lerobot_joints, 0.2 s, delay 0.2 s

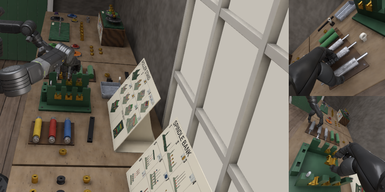R joints 120 10 -92 87 121 -45 -15, 458 173 158, -4 21 -98, 6 98 21, 27, tips 20 34 125, 24 68 128, 4 84 125, -12 84 122, -28 87 109. L joints 104 135 -82 136 87 -61 15, 262 489 52, 0 0 -100, -98 -21 0, 50, tips 15 -14 125, 21 -80 126, 4 -80 126, -12 -80 122, -28 -82 109. Torso joints 146. Base. Camera 856 -1422 918, -1 90 -45, 98 9 15
{"right_j1.pos": 120.3, "right_j2.pos": 10.4, "right_j3.pos": -91.8, "right_j4.pos": 86.8, "right_j5.pos": 121.2, "right_j6.pos": -44.7, "right_j7.pos": -14.9, "right_grip.pos": 28, "right_thumb_x.pos": 20.4, "right_thumb_y.pos": 33.6, "right_thumb_z.pos": 125.4, "right_index_x.pos": 23.7, "right_index_y.pos": 67.6, "right_index_z.pos": 128.0, "right_middle_x.pos": 4.2, "right_middle_y.pos": 84.0, "right_middle_z.pos": 125.5, "right_ring_x.pos": -12.2, "right_ring_y.pos": 84.4, "right_ring_z.pos": 121.6, "right_little_x.pos": -27.7, "right_little_y.pos": 87.1, "right_little_z.pos": 109.3, "left_j1.pos": 104.2, "left_j2.pos": 135.0, "left_j3.pos": -81.6, "left_j4.pos": 136.4, "left_j5.pos": 86.5, "left_j6.pos": -61.0, "left_j7.pos": 15.4, "left_grip.pos": 53, "left_thumb_x.pos": 14.9, "left_thumb_y.pos": -14.3, "left_thumb_z.pos": 124.8, "left_index_x.pos": 21.3, "left_index_y.pos": -79.8, "left_index_z.pos": 125.6, "left_middle_x.pos": 4.2, "left_middle_y.pos": -79.7, "left_middle_z.pos": 125.5, "left_ring_x.pos": -12.4, "left_ring_y.pos": -80.4, "left_ring_z.pos": 121.9, "left_little_x.pos": -27.8, "left_little_y.pos": -81.8, "left_little_z.pos": 109.3, "t1.pos": 145.8, "forward.pos": 0.0, "left.pos": 0.0, "turn_left.pos": 0.0}

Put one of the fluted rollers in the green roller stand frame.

{"right_j1.pos": 115.9, "right_j2.pos": -4.3, "right_j3.pos": -86.7, "right_j4.pos": 73.6, "right_j5.pos": 126.0, "right_j6.pos": -48.6, "right_j7.pos": -26.7, "right_grip.pos": 13, "right_thumb_x.pos": 22.5, "right_thumb_y.pos": 50.1, "right_thumb_z.pos": 120.0, "right_index_x.pos": 21.7, "right_index_y.pos": 52.3, "right_index_z.pos": 124.1, "right_middle_x.pos": 4.2, "right_middle_y.pos": 84.1, "right_middle_z.pos": 125.5, "right_ring_x.pos": -12.2, "right_ring_y.pos": 84.6, "right_ring_z.pos": 121.6, "right_little_x.pos": -27.6, "right_little_y.pos": 86.5, "right_little_z.pos": 109.3, "left_j1.pos": 104.3, "left_j2.pos": 135.1, "left_j3.pos": -81.1, "left_j4.pos": 136.5, "left_j5.pos": 87.0, "left_j6.pos": -61.3, "left_j7.pos": 15.4, "left_grip.pos": 53, "left_thumb_x.pos": 14.8, "left_thumb_y.pos": -14.2, "left_thumb_z.pos": 124.7, "left_index_x.pos": 21.1, "left_index_y.pos": -80.1, "left_index_z.pos": 125.2, "left_middle_x.pos": 4.2, "left_middle_y.pos": -79.5, "left_middle_z.pos": 125.5, "left_ring_x.pos": -12.4, "left_ring_y.pos": -80.9, "left_ring_z.pos": 121.9, "left_little_x.pos": -27.8, "left_little_y.pos": -81.5, "left_little_z.pos": 109.4, "t1.pos": 144.4, "forward.pos": 0.1, "left.pos": 0.0, "turn_left.pos": 0.0}
